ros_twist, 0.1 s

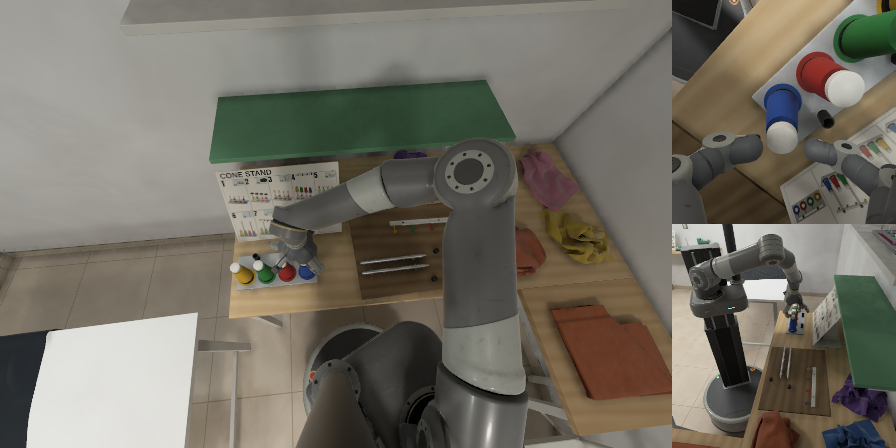R 18 498 148, 0 0 -100, -34 94 0, 37, tips 0 -32 158, 30 118 163, 0 28 160, -30 114 165. Base. Head 59 64. Camera -28 210 976, 23 37 -90, 86 -52 0

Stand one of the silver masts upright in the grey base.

twist: {linear: {x: -0.005, y: -0.005, z: 0.051}, angular: {x: 0.00, y: 0.00, z: 0.00}}
gripper: {position: 0.036}
thumb: {thumb_x: 0.000, thumb_y: 0.000, thumb_z: 0.000}
index: {index_x: 0.000, index_y: 0.000, index_z: 0.000}
middle: {middle_x: 0.000, middle_y: 0.000, middle_z: 0.000}
ring: {ring_x: 0.000, ring_y: 0.015, ring_z: -0.009}
cmd_vel: {linear: {x: 0.000, y: 0.000}, angular: {z: 0.00}}
head: {pan: 0.00, tilt: 0.00}
